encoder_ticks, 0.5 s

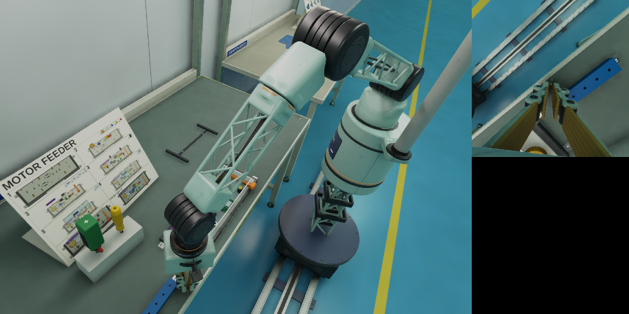R joints -51 64 74 0 42 -61, 625 740 825, 0 0 -100, 92 38 0, 8. Torso joints 219. Base. Camera 538 1105 1705, 2 -73 -68, -98 -15 13
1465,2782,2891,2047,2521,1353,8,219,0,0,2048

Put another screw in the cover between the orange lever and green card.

1457,2731,2932,1983,2557,1396,7,219,0,0,2048
